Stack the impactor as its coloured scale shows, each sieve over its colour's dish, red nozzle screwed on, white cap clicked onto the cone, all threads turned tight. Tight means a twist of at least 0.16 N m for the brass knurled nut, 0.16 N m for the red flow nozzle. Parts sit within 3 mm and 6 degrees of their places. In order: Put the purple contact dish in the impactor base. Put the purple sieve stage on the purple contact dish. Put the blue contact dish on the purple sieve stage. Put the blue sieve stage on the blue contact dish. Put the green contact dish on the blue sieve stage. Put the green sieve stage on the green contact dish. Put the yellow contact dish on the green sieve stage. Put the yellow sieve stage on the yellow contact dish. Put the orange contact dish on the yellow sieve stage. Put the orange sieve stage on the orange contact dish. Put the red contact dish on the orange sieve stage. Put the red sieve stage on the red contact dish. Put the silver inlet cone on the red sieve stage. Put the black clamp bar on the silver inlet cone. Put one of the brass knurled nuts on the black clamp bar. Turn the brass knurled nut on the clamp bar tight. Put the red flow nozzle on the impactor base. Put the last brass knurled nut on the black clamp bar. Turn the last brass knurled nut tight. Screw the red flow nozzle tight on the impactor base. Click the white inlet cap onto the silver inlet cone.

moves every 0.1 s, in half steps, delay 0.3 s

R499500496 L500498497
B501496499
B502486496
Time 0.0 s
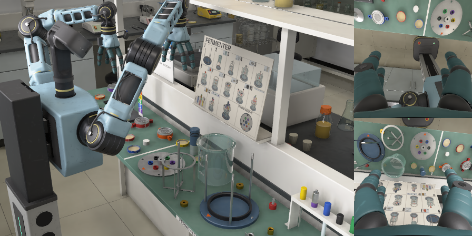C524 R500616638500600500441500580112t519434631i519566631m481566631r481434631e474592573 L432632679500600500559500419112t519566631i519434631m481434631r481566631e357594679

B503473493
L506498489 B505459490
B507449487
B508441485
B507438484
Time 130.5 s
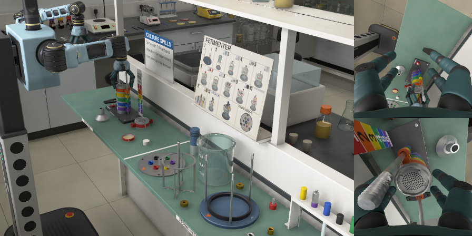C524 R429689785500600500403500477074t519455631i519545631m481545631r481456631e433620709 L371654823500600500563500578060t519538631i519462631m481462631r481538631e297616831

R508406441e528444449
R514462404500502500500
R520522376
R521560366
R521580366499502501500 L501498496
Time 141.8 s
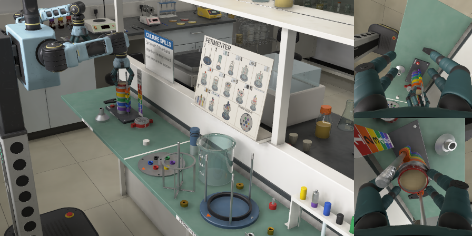C524 R429686785500600500402500482056t519464631i519536631m481536631r481464631e433617709 L371654823500600500563500578060t519538631i519462631m481462631r481538631e297615831

R515364470503514500500
R534376441507534501500
R554410409510558501500
R568458387513578504500
R572504380514590508500
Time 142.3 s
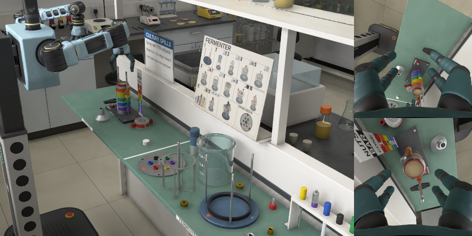C524 R430665782500600501401500486078t519453631i519547631m481547631r481453631e434608706 L371654823500600500563500578060t519538631i519462631m481462631r481538631e297615831

R568548387516594510500
R558588399514592511500e532530383
R549618414511576511500e522542407
R539638426507550507500
R535650436504526504500
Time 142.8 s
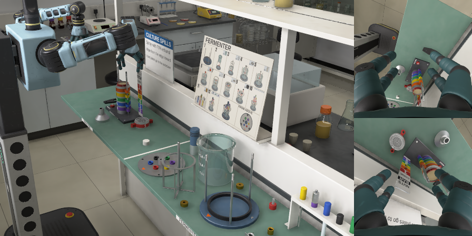C524 R444662761500599512409495541078t519453631i519547631m481547631r481453631e445603681 L371654823500600500563500578060t519538631i519462631m481462631r481538631e297615831

R531654443
R527652456
R520644469
R513624484
R504594496
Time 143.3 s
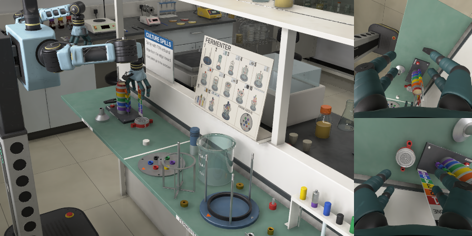C524 R453691748500599516425489566078t519453631i519547631m481547631r481453631e448613666 L371654823500600500563500578060t519538631i519462631m481462631r481538631e297616831

R501560501
hold
R499512499
hold
hold
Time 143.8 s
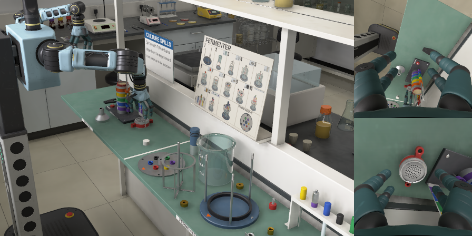C524 R455712746500599516425489566078t519453631i519547631m481547631r481453631e448625667 L371654823500600500563500578060t519538631i519462631m481462631r481538631e297616831

hold
R500506500
R499514501
R499526504
R499538504
R500546506e496520524
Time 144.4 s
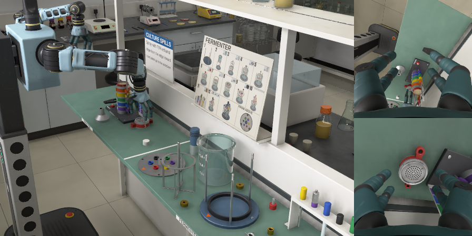C524 R455714746500599516425489566078t519453631i519547631m481547631r481453631e448626668 L371654823500600500563500578060t519538631i519462631m481462631r481538631e297616831

R499546504500500500500
R499540504
R497530503
R499516501
hold
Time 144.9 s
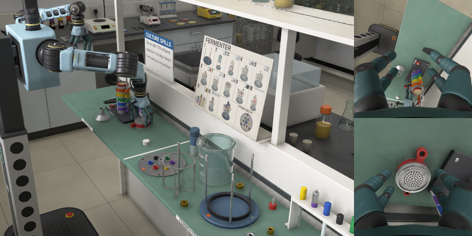C524 R455722747500599516425489566078t519453631i519547631m481547631r481453631e448629672 L371654823500600500563500578060t519538631i519462631m481462631r481538631e297616831

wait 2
R499500499t500506500i500496500m500495500r500504500
R499502499
Rt500506500i500496500m500495500r500504500
Rt500506500i500496500m500495500r500504500
Rt500505500i500496500m500495500r500504500
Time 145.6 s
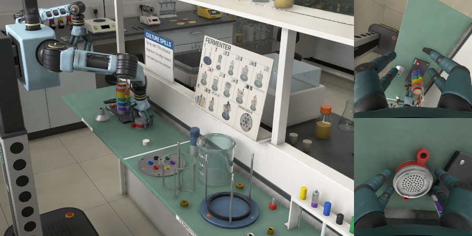C524 R455725748500599516425489566076t519454631i519547631m481546631r481454631e447632673 L371654823500600500563500578060t519538631i519462631m481462631r481538631e297616831

Rt500505500i500496500m500495500r500505500
Rt499500500i500496500m500499500r500504500
Rt500499500i500495500r500505500
Ri500501500r500505500
R500496497t500505500i500496500m500494500
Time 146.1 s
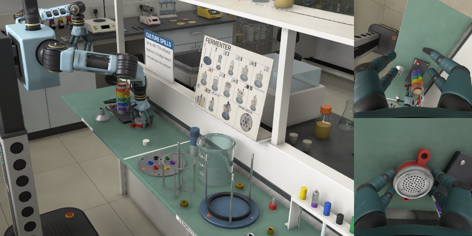C524 R455726748500599516425489566063t519462631i519541631m481541631r481460631e447632674 L371654823500600500563500578060t519538631i519462631m481462631r481538631e297616831

R497484497t500511499i500488499m500486499r500512499
R494464497500498500500t500515498i500478497m500478497r500521496
R482434499500490500500m500478497r500521496
R466406500497478500500
R445382502496460499500
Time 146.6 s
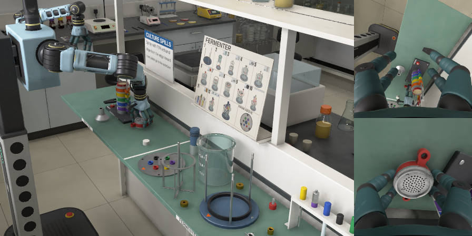C524 R455724748500599516425490566060t519463631i519539631m481539631r481463631e447632673 L371654823500600500563500578060t519538631i519462631m481462631r481538631e297616831

R429368503494444497500i500479496
R418362503494432497500
R414362504494422500500e497432506
R411362504494416500500
R411360504496412501500
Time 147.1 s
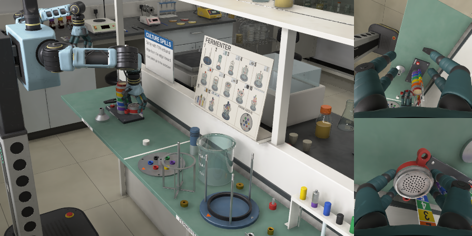C524 R446703748498599514412492547059t519463631i519538631m481539631r481463631e448622670 L371654823500600500563500578060t519538631i519462631m481462631r481538631e297616831

R409362503496412501500
R414362507497410503500
R424368528499412504500
R439378555500414506500
R473410595500420506500
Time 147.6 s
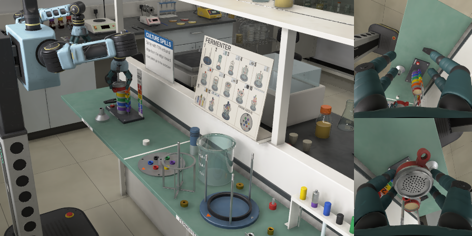C524 R428675750492599508401493490059t519463631i519538631m481539631r481463631e447608671 L371654823500600500563500578060t519538631i519462631m481462631r481538631e297616831

R504446623501428507500
R527480634501440507500
R534500624503454506500
R528512593504472501500
R519518561
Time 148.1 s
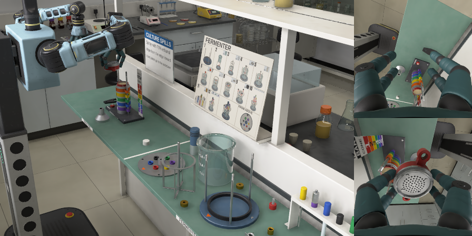C524 R420655766486599501423489437059t519463631i519538631m481539631r481463631e443602687 L371654823500600500563500578060t519538631i519462631m481462631r481538631e297616831

R510514530
R506508511
R503502503501500499500
hold
hold
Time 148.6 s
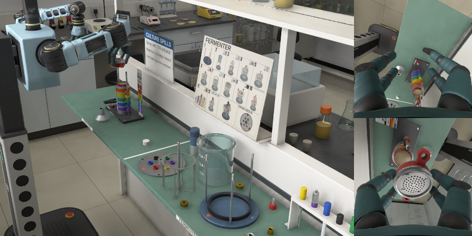C524 R425658782484599499435489425059t519463631i519538631m481539631r481463631e434607705 L371654823500600500563500578060t519538631i519462631m481462631r481538631e297616831

hold
R510502501
R521508507500498500500
R524520510
R520532508
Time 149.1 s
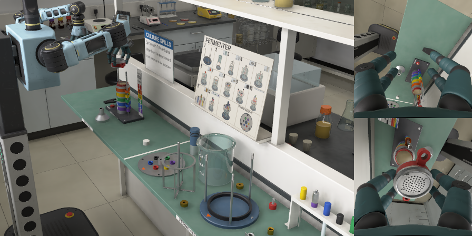C524 R425658783484599499435489425059t519463631i519538631m481539631r481463631e434607706 L371654823500600500563500578060t519538631i519462631m481462631r481538631e297616831

R511534506501498499500
R504528501
R500530497
R499536496
R499556496
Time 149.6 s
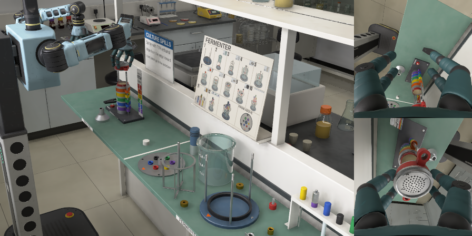C524 R429663785484599499436489424059t519463631i519538631m481539631r481463631e432610708 L371654823500600500563500578060t519538631i519462631m481462631r481538631e297616831

R500572497
R499580496
R500576497
R499560496
R499542496
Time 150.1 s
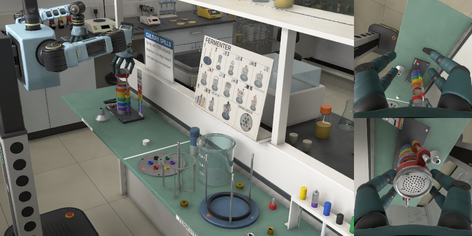C524 R429674785484599499436489424059t519463631i519538631m481539631r481463631e433614709 L371654823500600500563500578060t519538631i519462631m481462631r481538631e297616831

R499526496
R499518496
hold
hold
hold
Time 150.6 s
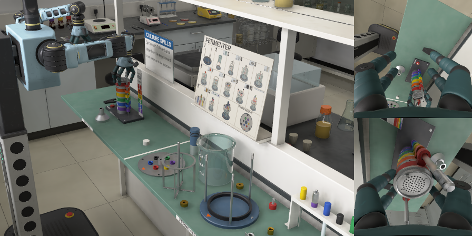C524 R429685785485599499436490424059t519463631i519538631m481539631r481463631e433620709 L371654823500600500563500578060t519538631i519462631m481462631r481538631e297616831

Rt500507499i500490499m500489499r500510499 Lt500508500i500491500m500492500r500508500
R500498497499500501500t500501500i500501500m500501500r500501500 L501500496
Rt500498500i500502500m500502500r500498500 L506508486
R500494497t500496500i500504500m500504500r500496500 L511520472
R500482497t500490500i500508500m500508500r500490500 L524542448
R504462496t500490500i500509500m500509500r500490500 L538560425
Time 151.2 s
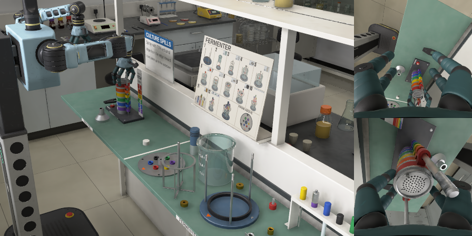C524 R429686785485599500436490424060t519463631i519539631m481540631r481463631e433621709 L371654823500600500563500578071t519544631i519457631m481457631r481543631e297616831

R508432489501500499500t499494500i500504500m500504500r500494500 L551580404e574488517
R516406476500500497500 L558590391e593484517
R517390446500500494500 L559596384e610490514
R515388417500500494500m500499500 L561598380
R511398384500500492500 L562600378
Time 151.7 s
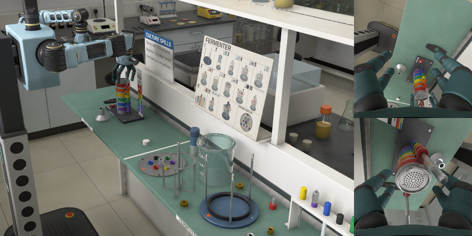C524 R430680785484599499436489424080t519452631i519548631m481548631r481453631e433618709 L377663812499600500563500578076t519546631i519454631m481454631r481546631e304615834

R510414363500500492500 L562600378
R508428350500500492500e539452361 L562600378
R507438346499500493500 L561600383
R507448343497500492500 L556598390
R508460339497500492500 L549592402e610550443
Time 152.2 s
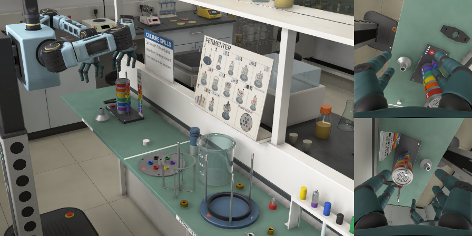C524 R434659768490599500435494424079t518452631i519548631m481548631r481453631e442606691 L390684789499600501563500578077t519546631i519453631m481454631r481546631e331615835

R508476336497500492500 L535576428499502496500e578540453
R507488337499500493500 L523558455
R505502347497500494500 L510536479
R504512366
R501524402497500497500
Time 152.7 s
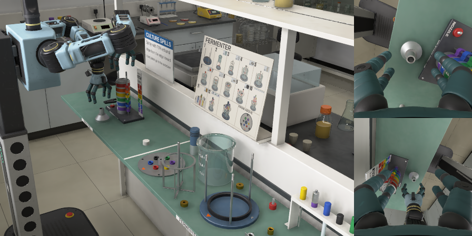C524 R436649736497600501435499424079t518452631i519548631m481547631r481453631e446600660 L401703768499600500563501577077t519546631i519453631m481454631r481546631e357624825

R500530438
R499524470 L499500501
R499514487
hold
hold
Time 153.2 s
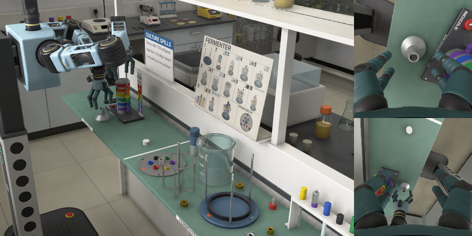C524 R437652711500600502435501424079t518452631i519548631m481547631r481453631e440606635 L403708765500600500564500577077t519546631i519453631m481454631r481546631e360626823

hold
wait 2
R497498503
R496498504 L497500503
hold
hold
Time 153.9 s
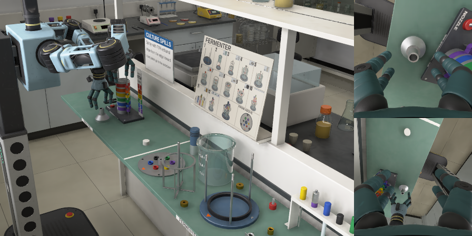C524 R438654709500600501435500424079t518452631i519548631m481547631r481453631e439607633 L403708765500600500564500577077t519546631i519453631m481454631r481546631e360626823

hold
hold
L497508500
L497518500
R497500500 L497532500
L497544500
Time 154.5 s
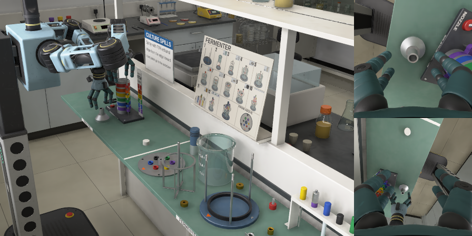C524 R437654710500600501435500424079t518452631i519548631m481547631r481453631e440607634 L403708765500600500564500577077t519546631i519453631m481454631r481546631e359626823

L497554500
L497558500500498500500
L497560500
L497556500
L497546500
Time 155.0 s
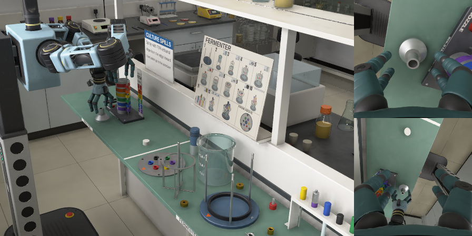C524 R437654710500600501435500424079t518452631i519548631m481547631r481453631e440607634 L403715766500600500564500577077t519546631i519453631m481454631r481546631e360630822

L497534500
hold
L497508500
hold
hold
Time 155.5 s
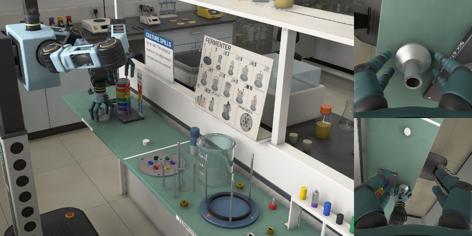C524 R437654710500600501435500424079t518452631i519548631m481547631r481453631e440607634 L403726766500600500563500578077t519546631i519453631m481454631r481546631e361636820

hold
L499500501t500494500i500506500m500505500r500494500
L499502501
Lt500494500m500505500r500494500
Lt500494500i500506500m500505500r500494500
L499500499t500494500i500505500m500505500r500494500
